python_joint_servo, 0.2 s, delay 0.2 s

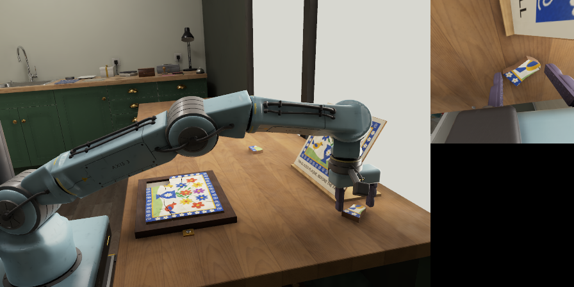R joints 15 63 18 39 -45 96 -122, 751 -122 28, 0 0 -100, 100 -2 0, 66. Torso joints 375. Base. Camera 358 -698 397, 18 94 -30, 98 -20 -5
arm.servo_j([0.268, 1.097, 0.317, 0.673, -0.791, 1.678, -2.127])
arm.gripper.move(0.066)
torso.move(0.375)
base.move(0.000, 0.000, 0.000)

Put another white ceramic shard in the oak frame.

arm.servo_j([0.271, 1.100, 0.319, 0.687, -0.786, 1.657, -2.115])
arm.gripper.move(0.057)
